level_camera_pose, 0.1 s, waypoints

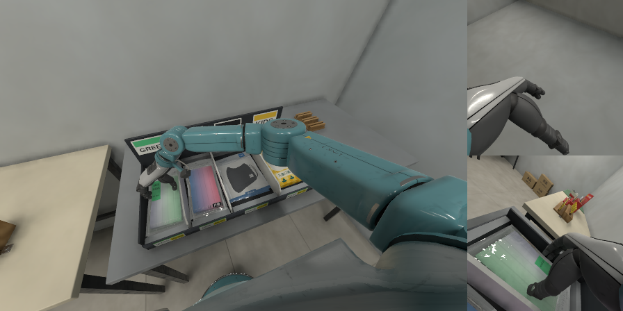R -250 486 270, 0 100 0, -94 0 -34, 68, tips 15 5 124, 21 88 126, 4 88 125. L -332 -197 -40, 19 -24 95, 96 24 -13, 96, tips 15 12 123, 21 -106 124, 4 -106 125. Base. Head -20 48. Camera 555, 0 74 67, 100 0 0
R437622317500600500406500466068t500500500i500500500m500500500 L417451240519476595596524487096t500500500i500500500m500500500 B500500500 E500500

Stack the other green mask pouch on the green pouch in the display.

R437614318 L417451240518476595596524488096
